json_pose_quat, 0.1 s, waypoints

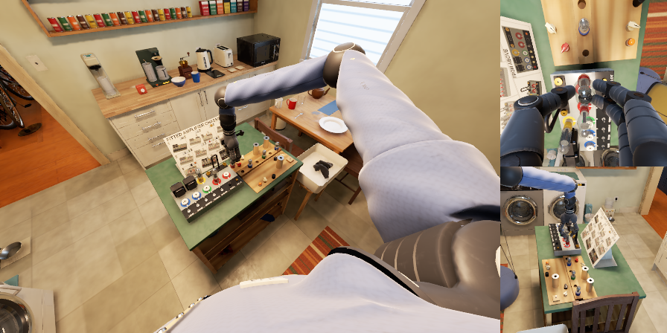R 816 -112 1036, 0 0 -100, -96 -27 0, 28, tips 0 -26 176, 15 25 178, -15 24 178. Base. Head -17 49. Camera 149 -13 1730, 62 -20 -76, -29 -96 1
{"arm": {"position": [0.816, -0.112, 1.036], "rotation": [0.001, -0.797, 0.604, -0.001], "gripper": 0.028, "thumb": [0.000, -0.026, 0.176], "index": [0.015, 0.025, 0.178], "middle": [-0.015, 0.024, 0.178]}, "base": [0.000, 0.000, 0.000], "head": [-0.294, 0.848]}

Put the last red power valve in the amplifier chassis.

{"arm": {"position": [0.807, -0.072, 1.036], "rotation": [0.000, -0.692, 0.722, 0.001], "gripper": 0.013, "thumb": [0.000, -0.003, 0.167], "index": [0.015, 0.006, 0.172], "middle": [-0.015, 0.007, 0.172]}, "head": [-0.290, 0.846]}
